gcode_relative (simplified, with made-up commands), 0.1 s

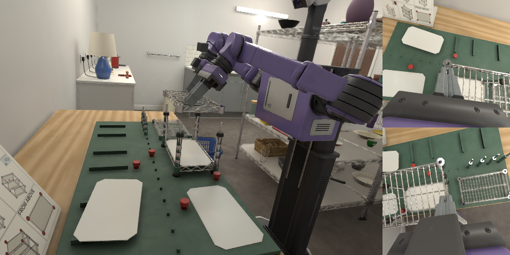R 500 -87 262, 48 0 -88, 1 -100 0, 3. L 567 153 263, 62 0 -78, 0 -100 0, 3. Base. Camera 771 807 407, -30 -90 -32, -95 28 10

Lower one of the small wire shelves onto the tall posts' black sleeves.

T1 G91 G1 X-0.6 Y0.4 Z0.0 A0.0 B0.0 C0.0 S0.0
T2 G91 G1 X-0.2 Y0.2 Z-0.5 A0.0 B0.0 C0.0 S0.0
